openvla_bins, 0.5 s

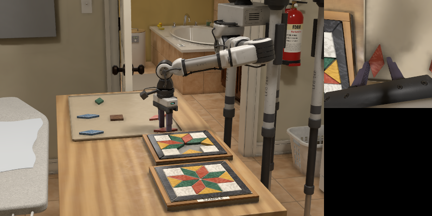R 13 71 1919, 1 96 29, -50 -25 83, 45. Base. Camera 655, 0 -96 -29

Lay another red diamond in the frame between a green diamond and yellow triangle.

128 128 129 128 128 129 71 128 128 128
